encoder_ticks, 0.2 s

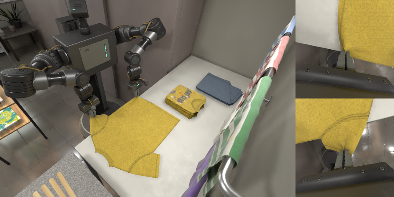R joints 115 37 -116 138 -69 1 3, 402 -245 866, 8 1 -100, 7 -100 0, 4. L joints 116 6 -118 115 -59 9 20, 456 70 861, 8 1 -100, 7 -100 0, 4. Torso joints 624. Base. Camera 1041 -470 1649, -46 52 -72, 72 69 4
3361,2469,725,3617,1267,2061,2087,4,3364,2121,702,3354,1381,2150,2271,4,624,0,0,2048

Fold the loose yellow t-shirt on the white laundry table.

3394,2472,741,3595,1258,2121,2068,6,3371,2133,709,3336,1381,2188,2248,0,624,0,0,2048
